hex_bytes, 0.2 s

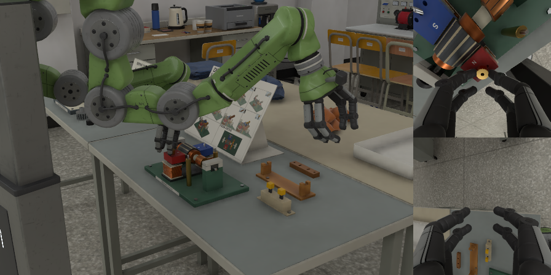R 285 366 1042, 43 90 -8, -78 32 -54, 41, tips 19 -29 147, 18 29 147, -18 29 147, -18 -29 147. L -141 571 1492, -15 99 3, -21 0 -98, 18, tips 18 17 147, 18 -17 147, -18 -17 147, -18 15 146. Base. Camera 1488, -1 34 94, 100 2 0

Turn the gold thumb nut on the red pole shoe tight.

800800800800800800AB980080080080080080080080080080080080080583F7FF76D800428F7D7FF80E7FB8007EE7F78008168008007EE7FB800800800
